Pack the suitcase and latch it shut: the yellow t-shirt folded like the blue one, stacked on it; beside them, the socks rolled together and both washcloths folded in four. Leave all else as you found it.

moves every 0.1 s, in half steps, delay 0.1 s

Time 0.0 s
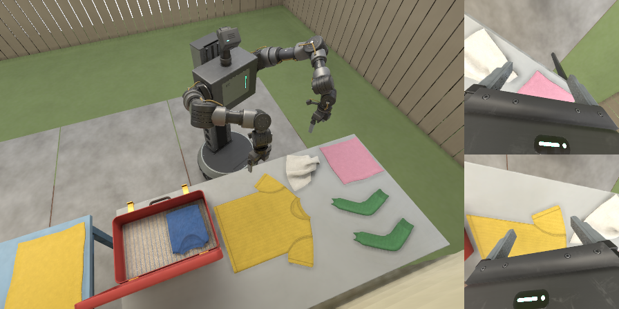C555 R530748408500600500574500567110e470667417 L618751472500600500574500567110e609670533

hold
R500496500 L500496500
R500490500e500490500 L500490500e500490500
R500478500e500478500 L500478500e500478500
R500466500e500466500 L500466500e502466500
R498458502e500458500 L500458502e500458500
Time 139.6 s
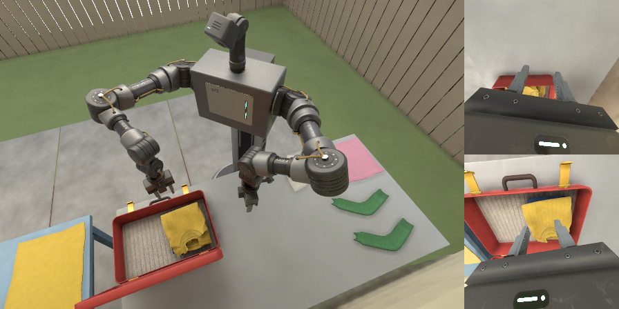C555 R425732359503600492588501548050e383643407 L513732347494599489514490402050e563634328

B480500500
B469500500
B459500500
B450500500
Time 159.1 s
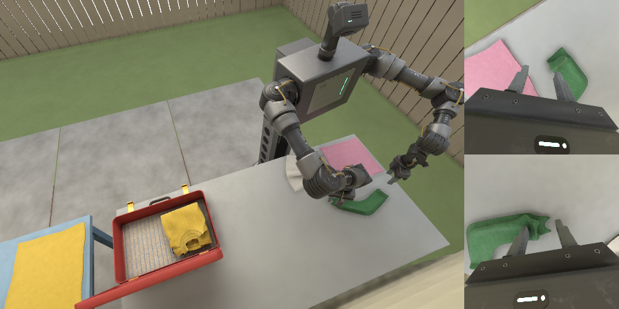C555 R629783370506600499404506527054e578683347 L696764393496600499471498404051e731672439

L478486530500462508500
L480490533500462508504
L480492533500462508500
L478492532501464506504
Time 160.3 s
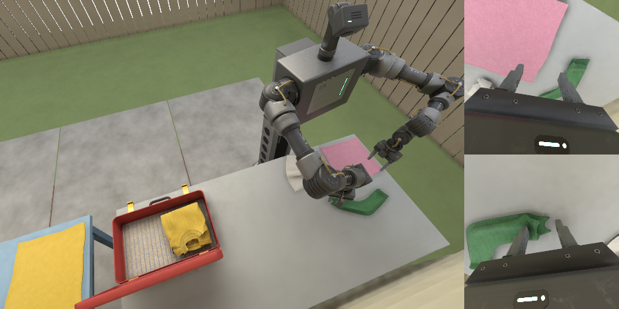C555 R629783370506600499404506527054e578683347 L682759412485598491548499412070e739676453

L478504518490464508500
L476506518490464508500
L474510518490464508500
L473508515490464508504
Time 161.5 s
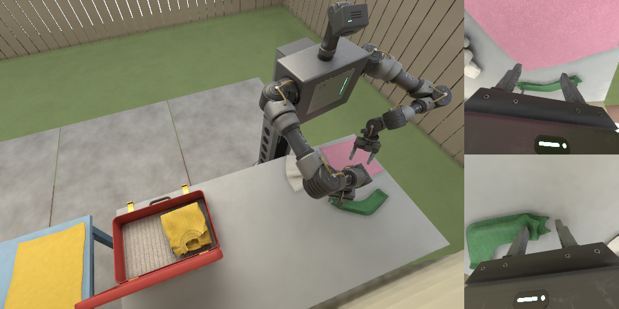C555 R629783370506600499404506527054e578683347 L668766420487591461594499467078e737692460

L493504503
L498502502
hold
hold
hold
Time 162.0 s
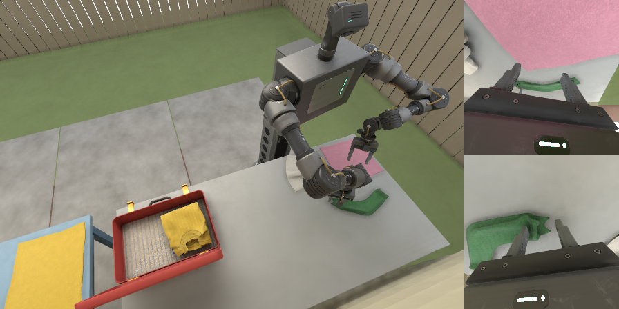C555 R629783370506600499404506527054e578683347 L666767420489591459596499472080e736695460

hold
R500502500
R500508502498500500500
R500514502
R500514502
R502512500
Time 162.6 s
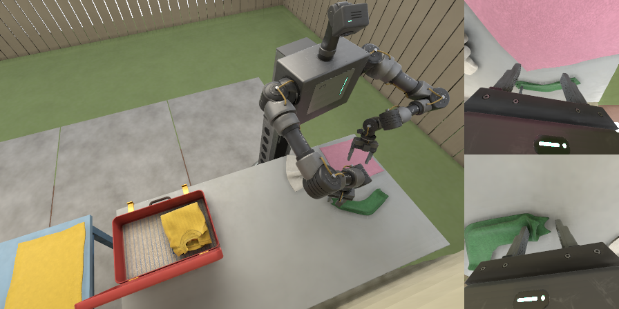C555 R629784371506600498404507527054e578684347 L666767420489591459596499472080e736695460

R502508500
R500506500
R500504500
R500506500
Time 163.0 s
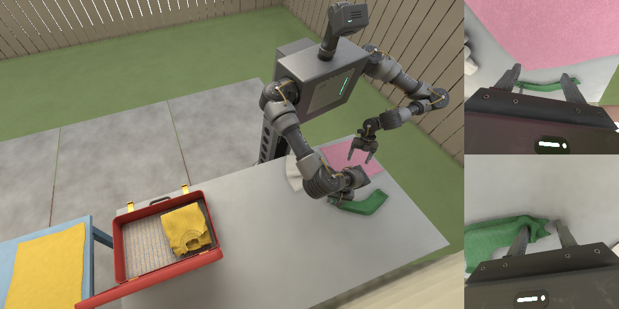C555 R629786371506600498404507526054e578686348 L666767420489591459596499472080e736695460

R500506500
R502506498500500500493
R504506499
R507504497500500498486
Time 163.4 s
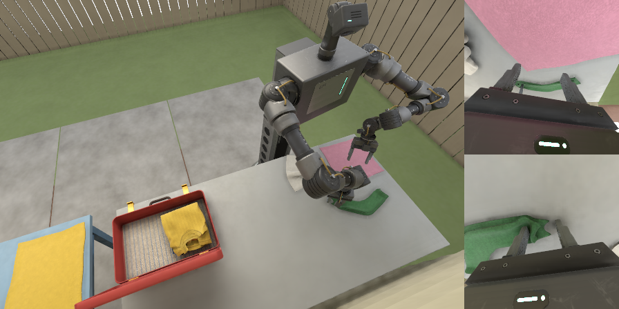C555 R629786371506600498404506526054e578686348 L666767421489591459596499472080e736695460

R509504498
R507504497500500500493
R509504498
R506504499500500500494
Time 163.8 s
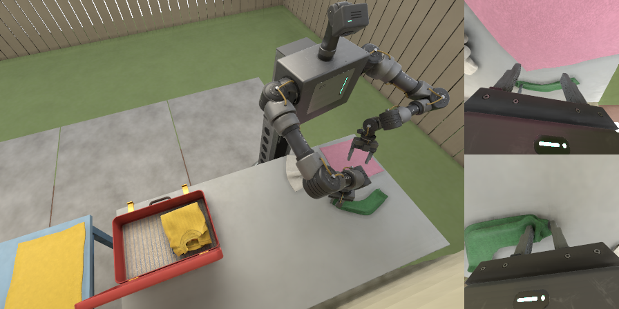C555 R631786370507600498404507527033e579686348 L666767421489591459596499472080e736695460

R506504499
R504504499500500500493
R507504497
R504506499500500502493
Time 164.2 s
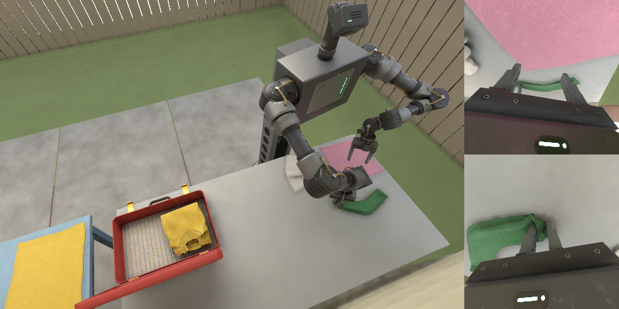C555 R632786370508600498404508527020e580686349 L666767421489591459596499472080e736695460

R506506499
R504506499502500502495
R506504499
R504506499500500500495
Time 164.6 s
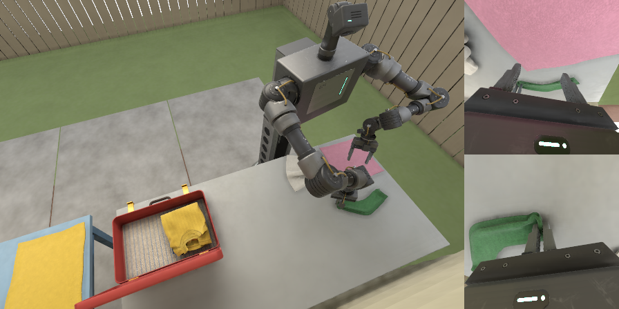C555 R634786370507600498404507527007e581686349 L666767421489591459596499472080e736695460

R507506497
hold
R502504498
hold
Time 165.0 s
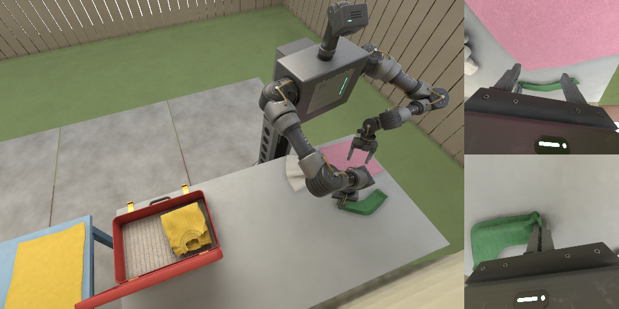C555 R635786369507600498404508527003e581686349 L666767421489591459596499472080e736695460

hold
R500506500
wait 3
R496498499502498502500 L496500497
R492492500502496502500 L493502497
R484488499502494502500 L487502493502502502500
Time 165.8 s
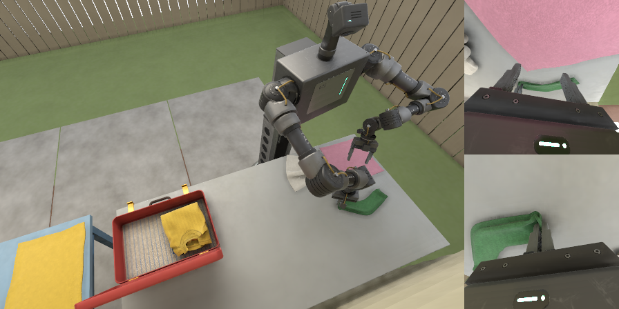C555 R634785369507600498404507526003e581685349 L666767420489591459596499472080e735695458

R478484498500492500500 L481500492502504502500
R471486493500492500500 L475498491500504500500
R465492489500492500500 L471498491500504498500e477494447
R458496486500494500500 L470498488500504500500e473490448
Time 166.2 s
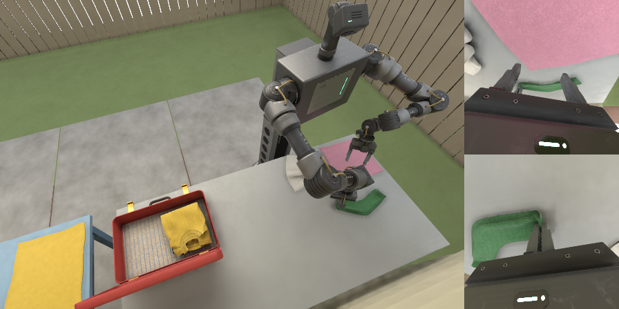C555 R631783369507600498403507522003e578683347 L663767419487591460595500470080e734695455

R456498486500494500500 L470498488502504500500e473490450
R454498485502494502500 L467498490502504500500e469496449
R452496485502492502500 L469496490
R450496485500492500500 L469498490500504500500
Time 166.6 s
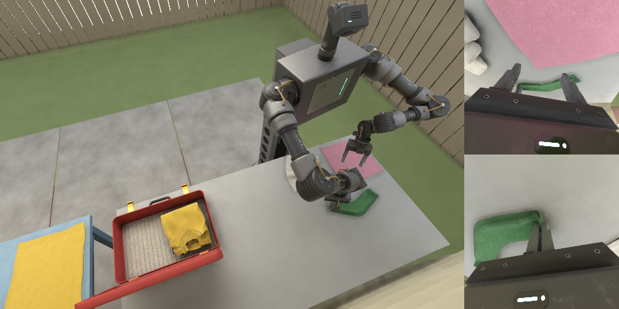C555 R622782366506600499402507518003e570682344 L656766417486591461594500467080e728694445

R450498485500494500500 L469496490500504498500e465484447
R450500485500494500500 L469498490502504498500e464474444
R452500483500494500500 L471496491502504498503e465472447
R452500483500494502500 L473498491e469482458
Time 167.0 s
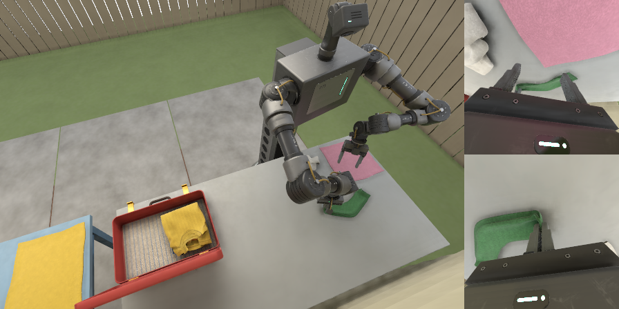C555 R612782363506600499401506513003e560681341 L650766415486591462594500465080e721691434

R454500485500494502500 L473498491500504500508e469490468
R454500487501492504500 L473498491500504500500
R454500487501492504500 L475498491502504500504
R454500483501494504500 L476496489502504498500
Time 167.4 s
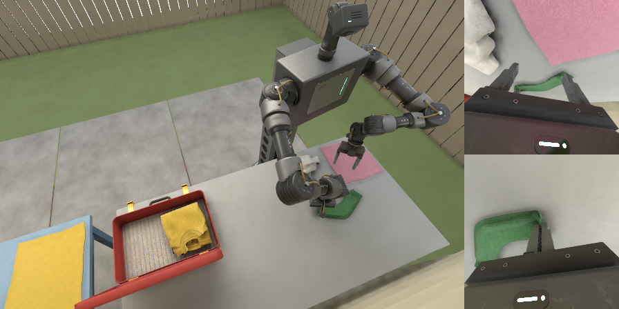C555 R601782359505600500400505508003e550679339 L644765413485592463593500462092e714688426

R454500483499494504500 L476496487502504498504e473482469
R454500485499494504500 L476498487502504500500e476482475
R452500485499494504500 L478498488502504500504e481486480
R454502485499494504500 L480498488502504498500e479496482
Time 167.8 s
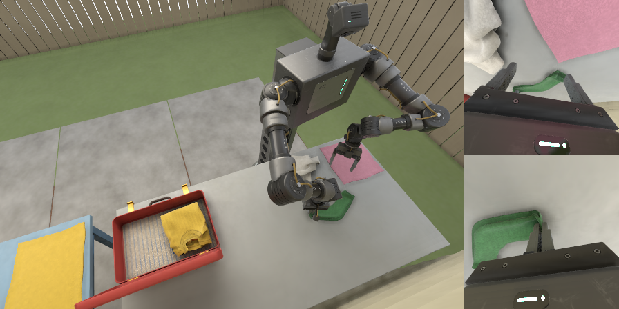C555 R593782356503600500400503504003e544678338 L640765410484592464592500460096e710686422

R456502486501494504500 L480496488500504498504e481498482
R460502486501494504500 L482498488500504500500e484498489
R464500487 L484498489500504500500
R473500491500496502500 L487498492
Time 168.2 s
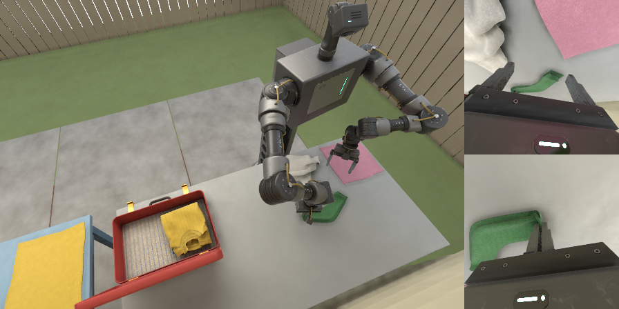C555 R583782353500600500400500500003e535677338 L635765408484593466590500457104e705685418

R481500494 L493498495502502500500
R491500496 L496500497
hold
R500500500
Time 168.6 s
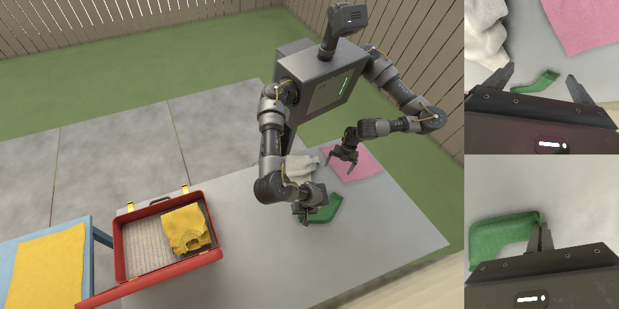C555 R580782352499600500400499499003e533676338 L634764407483593467590501456104e704684418

hold
hold
R500496500499500504500e519490497
R502492500500500510500e531488496
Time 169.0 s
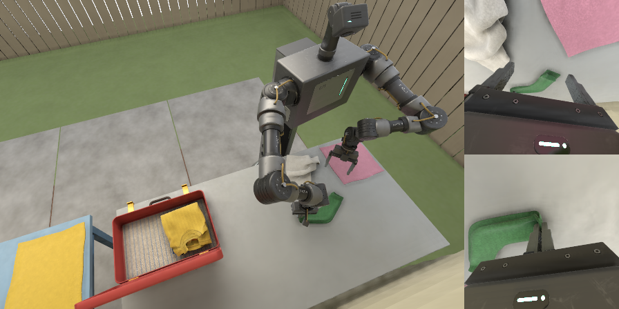C555 R580782352499600500400499499003e534676338 L634764407483593467590501456104e704685418

R504486499499498516500e545490496
R504486501500498522500e560490497
R506486499499500526500e575490500
R506490501500500531500e587494504
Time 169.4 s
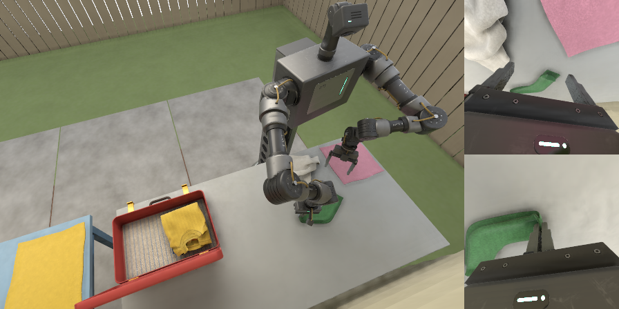C555 R581780351485599500401485498003e545674338 L634764407483593467590501456104e704685418

R508492500500500533500e592498509
R510494500498500532500e597502514
R512494500498500532500
R512496500498500532500e597504526
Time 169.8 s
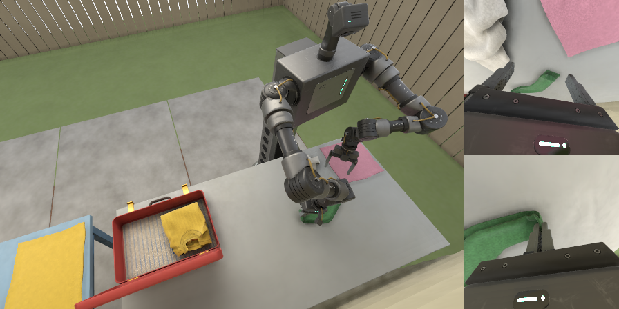C555 R582779351467594500406467498003e559674339 L634765407483593467590501456104e704685418

R512498502500500531500e602500533
R514498501500500531500e604500540
R516500501500500533500e603508550
R516504501498500532500e596528554
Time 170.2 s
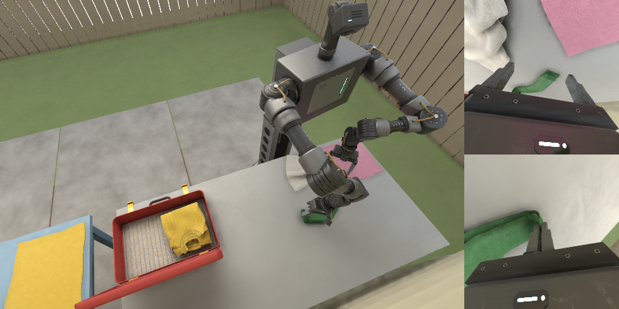C555 R585778352445583500417445498003e584675348 L634765407483593467590501456104e704685418

R514508501499500528500e585532557
R512512500500500524500e574534559
R510510500499498518500e559528552
R508506500500498512500
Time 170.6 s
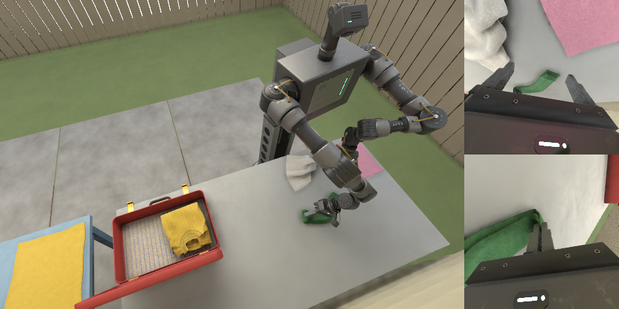C555 R588780352432574500426432499003e596680357 L634764407483593467590501456104e704685418

R504504501
R502502500500500502500
hold
hold
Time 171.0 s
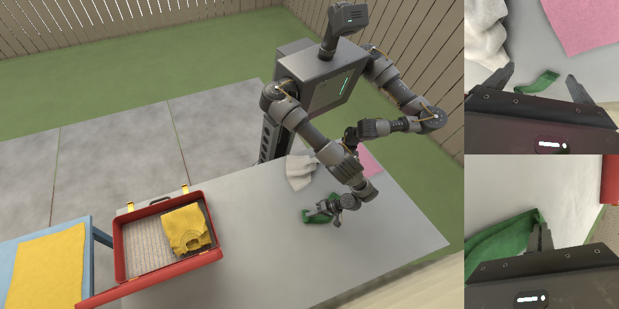C555 R589781352430571499429430499003e601683362 L634764407483593467590501456104e704685418

hold
R500498500500500502510
R502496500500500502509
R508496500500502500500
R516494499499502496503
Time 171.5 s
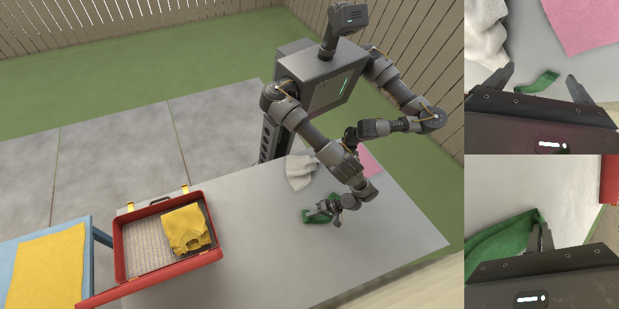C555 R589780352429571499429429499011e602683362 L634764407483593467590501456104e704685418

R527490499499500494500
R535486500500500492508
R534480502501500486500
R526474501500500480508
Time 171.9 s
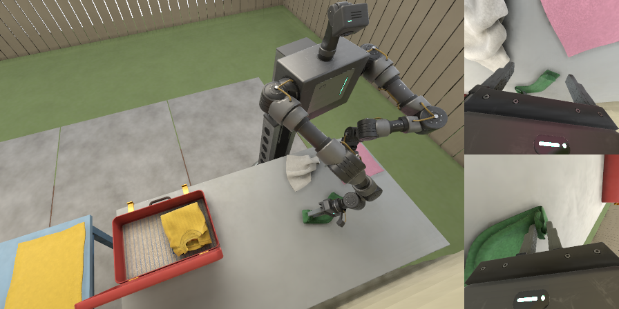C555 R593779351432573499427432499021e603681362 L634764407483593467590501456104e704685418

R518470499500500476500
R514468499501500474507
R508470500501500472500
R502474500502500470506
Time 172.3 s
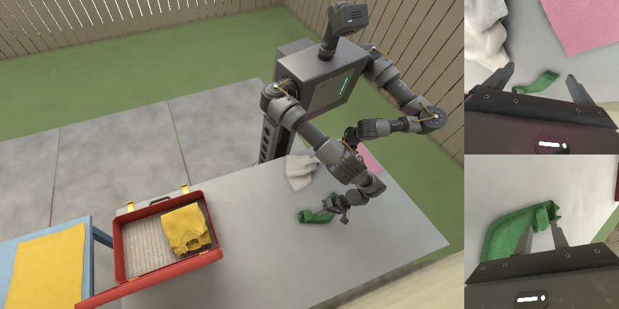C555 R598773351444583499417444499036e596671354 L634764407483593467590501456104e704685418

R492478500502500468500
R484480501500500467505
R476482500500502469500
R475486501501502474503
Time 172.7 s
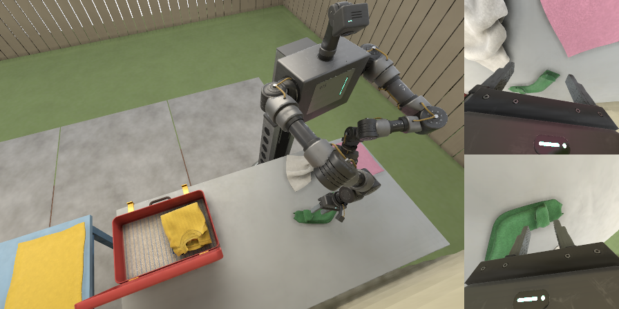C555 R597768352466594499406466499047e575660343 L634764407483593467590501456104e704685418

R478488500502500480500
R486492501503500486500
R492496500
R498500500500500498500
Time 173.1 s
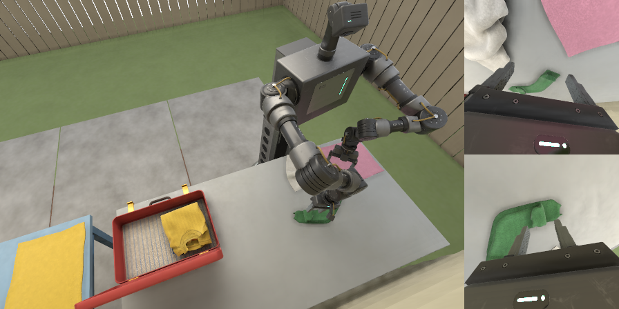C555 R593765352479598500402479499050e563658339 L634764407483593467590501456104e704685418

R500500500
hold
hold
R492500500500500498500
R486502501499500496497
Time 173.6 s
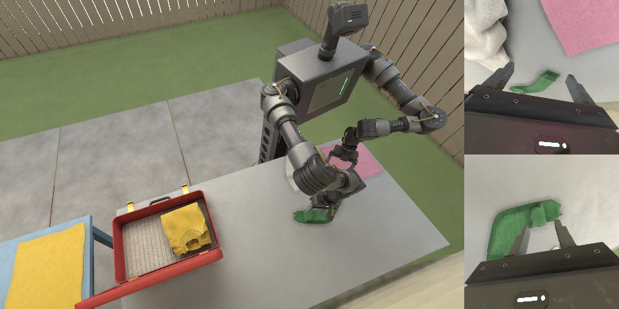C555 R592765352479598500402479499050e562658339 L634764407483593467590501456104e704685418

R475504501500500492500e450520493
R469508500500500490500e433526488
R464512499500500488500e427524490
R464514499500500488500e432516493
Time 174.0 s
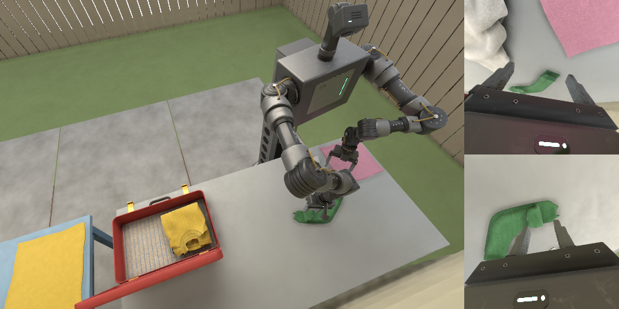C555 R588766352483599500401483499047e554660338 L634765407483593467590501456104e704685418

R467518500500500488500
R471520501501500486497
R478522500501500486500
R482526501500500488500
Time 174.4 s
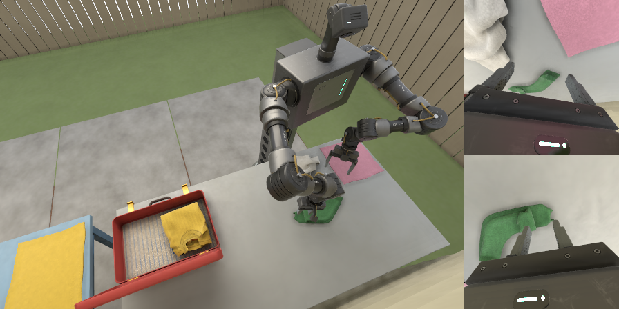C555 R582770351492600500400492499044e541664337 L634764407483593467590501456104e704684417

R484530501500500490500
R487534502500500492500
R492534500499500494500e470536507
R494532499501500494500e472540509
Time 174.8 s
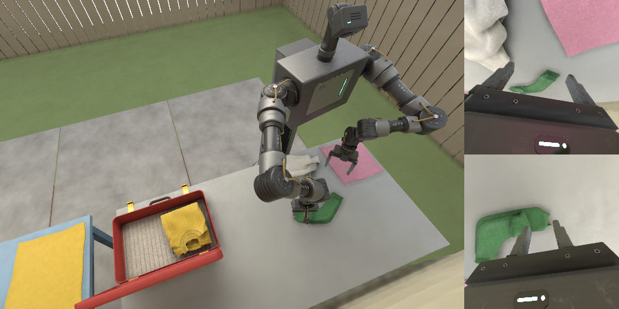C555 R578777352500600500400500499044e531671338 L634764407483593467590501456104e704685417

R496526499501500494500e476530508
R498520500e485522505
R500510500498500498500e495512503
hold
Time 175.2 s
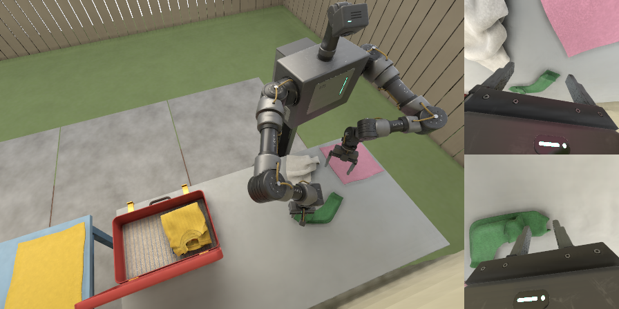C555 R577781351503600500400503499044e528675339 L634764407483593467590501456104e704685418

hold
hold
hold
R500504500
R500512500
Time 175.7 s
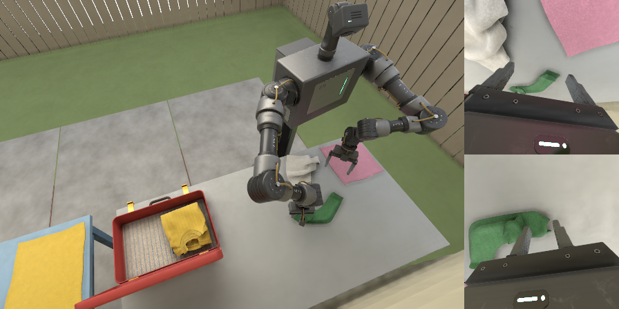C555 R577782351503600500400503499044e527675339 L634764407483593467590501456104e704685418

R500518500
R500518500
R500514500
R500510500
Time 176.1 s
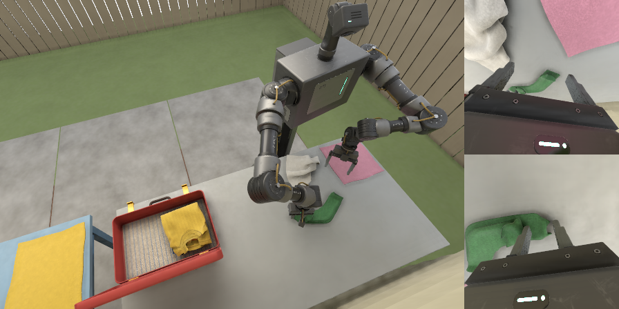C555 R577785351503600500400503499044e528678339 L634764407483593467590501456104e704685418

R500506500
R500504500
R500504500
R500506500
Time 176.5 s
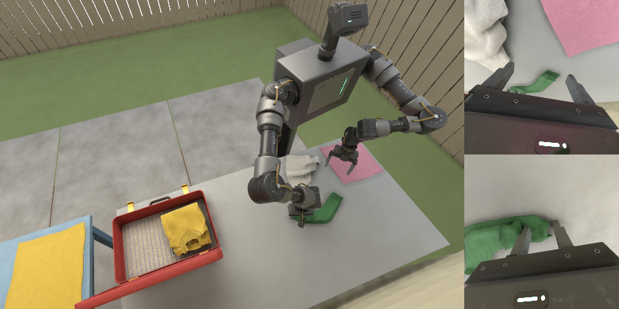C555 R577786351504600500400504499044e528679339 L634764407483593467590501456104e704685418

R502506500500500500493
R504506501
R506506501502500500490
R506504499502500498490
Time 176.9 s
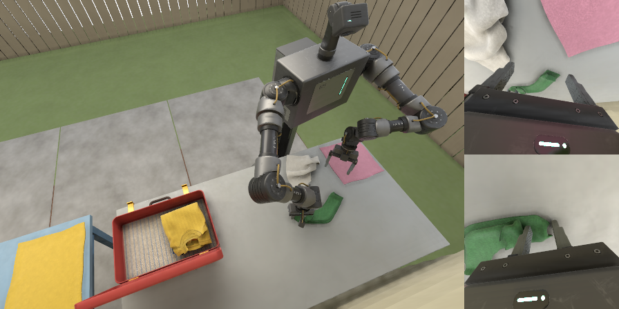C555 R578786351503600500400503499034e529679339 L634764407483593467590501456104e704685418

R506504499500500498490
R506504501
R506504501500500500494
R508504501
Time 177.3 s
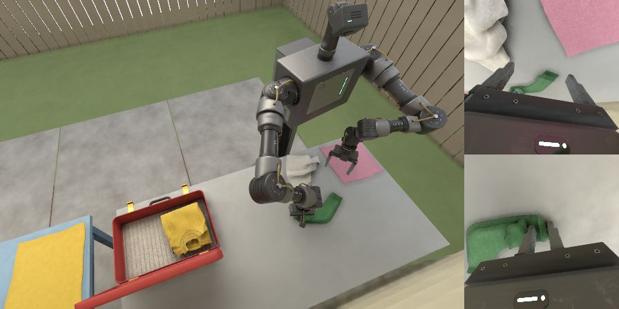C555 R579786351504600500400504499018e530679339 L634764407483593467590501456104e704685418

R508504500500500500494
R508506500
R506506501500500500496
R506504501
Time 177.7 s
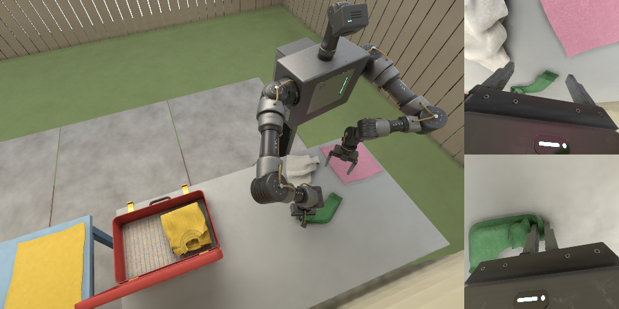C555 R581786351504600500400504499006e531679339 L634764407483593467590501456104e704685418

R504504501502500502495
R506506501
R506506501
R502504500500500500500
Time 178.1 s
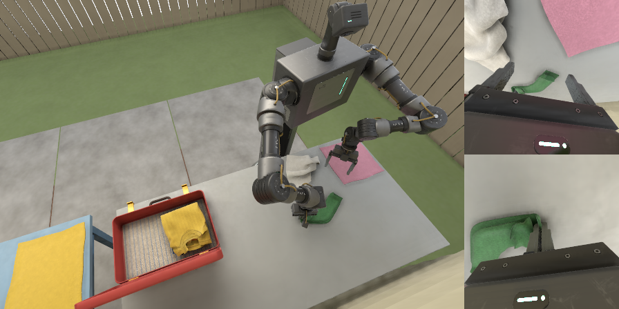C555 R582786351504600500400504499003e532679339 L634764407483593467590501456104e704685418

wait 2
R500506500
hold
L500500500
hold
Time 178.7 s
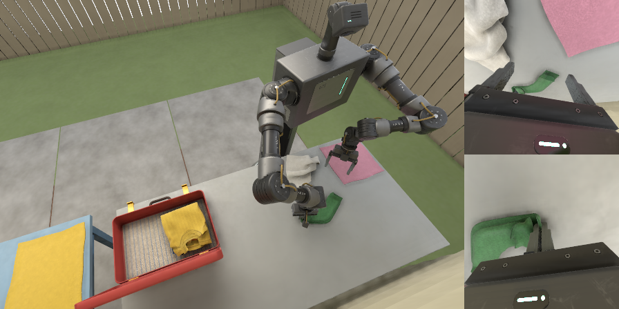C555 R582786351504600500400504499003e532679339 L634764407483593467590501456104e704685418

hold
R500502500500500502500
R500496500499500504500
R502490500500500508500
R504484503500500510500
